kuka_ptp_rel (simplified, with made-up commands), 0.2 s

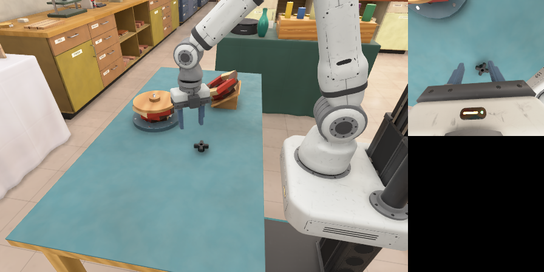R joints 1 14 121 0 45 57, 481 -7 84, 0 0 -100, -84 -54 0, 56. Torso joints 434. Base. Camera 313 629 513, 16 -79 -59, -98 -19 0

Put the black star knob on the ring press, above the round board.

PTP_REL {A1 -2.34, A2 -1.11, A3 4.74, A4 -0.02, A5 -3.99, A6 -9.65}
